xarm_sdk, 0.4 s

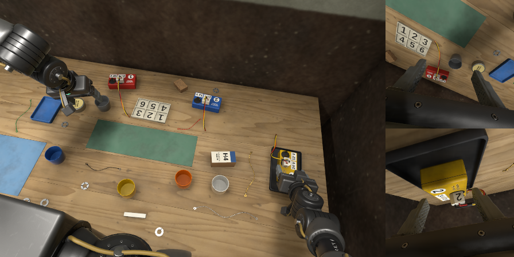R 507 -638 59, 77 3 -63, -2 100 1, 75. L 497 77 244, 30 -1 -95, -30 95 -10, 80. Base. Camera 95 -359 898, 50 10 -86, 24 -97 3
right.set_servo_cartesian([507.2, -638.5, 58.8, 179.1, 50.6, -179.3])
right.set_gripper_position(577)
left.set_servo_cartesian([496.6, 77.4, 244.4, -173.9, 16.3, -160.7])
left.set_gripper_position(615)
base.move(0.0, 0.0, 0.0)

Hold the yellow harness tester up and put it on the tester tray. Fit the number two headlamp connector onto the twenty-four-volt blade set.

right.set_servo_cartesian([475.2, -639.3, 137.0, 179.2, 50.6, -179.1])
right.set_gripper_position(770)
left.set_servo_cartesian([496.4, 77.6, 244.5, -173.8, 16.3, -160.7])
